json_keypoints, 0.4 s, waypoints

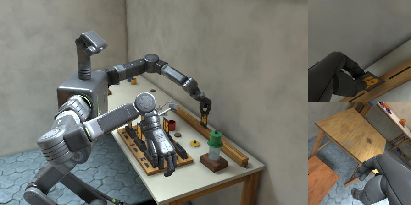R 434 -500 290, 0 0 -100, 58 -82 0, 23, tips 15 28 124, 23 65 125, 7 66 126, -10 40 66, -22 39 59. L 629 261 129, 0 0 -100, -86 -51 0, 1, tips 15 -38 125, 24 -53 126, 6 -54 126, -10 -40 66, -21 -39 60. Base. Camera 469 -1246 850, -9 91 -40, 100 9 -1
{"right": {"points": [433.4, -500.4, 410.3, 421.2, -482.9, 290.3, 445.9, -517.6, 290.3], "thumb": [14.7, 27.8, 124.4], "index": [23.4, 65.0, 125.4], "middle": [6.6, 65.8, 125.6], "ring": [-9.7, 40.2, 65.8], "little": [-21.6, 38.9, 59.3]}, "left": {"points": [628.7, 261.0, 249.4, 619.9, 255.9, 129.4, 637.6, 266.2, 129.4], "thumb": [15.2, -37.6, 125.0], "index": [24.0, -52.7, 125.9], "middle": [6.3, -53.5, 125.8], "ring": [-9.7, -40.4, 66.0], "little": [-21.5, -39.1, 59.8]}, "base": [0.0, 0.0, 0.000]}

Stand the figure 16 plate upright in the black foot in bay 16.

{"right": {"points": [433.0, -500.0, 410.5, 420.7, -482.4, 290.5, 445.8, -517.7, 290.5], "thumb": [14.7, 27.0, 124.4], "middle": [6.6, 66.0, 125.6], "ring": [-9.8, 40.0, 65.1], "little": [-21.2, 39.3, 58.5]}, "left": {"points": [616.8, 241.0, 293.7, 608.2, 236.0, 173.7, 625.5, 246.1, 173.7], "thumb": [16.3, -47.6, 121.3], "index": [23.0, -49.5, 124.2], "middle": [6.3, -50.8, 123.7], "ring": [-9.6, -40.3, 61.3], "little": [-20.2, -39.2, 55.6]}, "base": [-0.3, 0.3, 0.000]}
